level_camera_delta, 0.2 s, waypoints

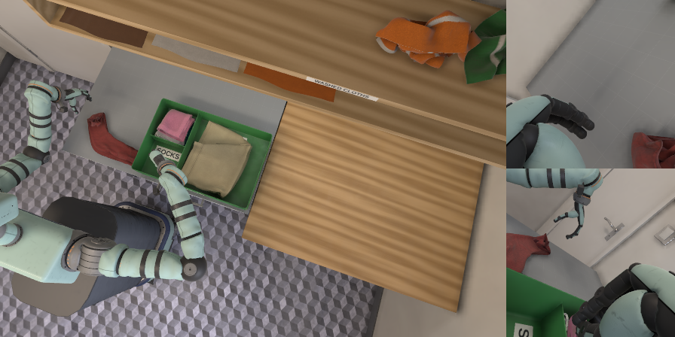R -365 1100 273, -19 95 25, -57 -31 76, 0, tips 10 36 102, 18 41 105, 3 41 105. L -735 1181 528, -6 97 -23, -45 -23 -86, 66, tips 13 0 105, 18 -78 105, 3 -79 106. Base. Camera 2073, 0 98 21, 100 0 0

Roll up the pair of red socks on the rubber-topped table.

R500500500t500500499i500498500m500499499 L499501503493486494501t500500500i500499501m500500500 B500500500
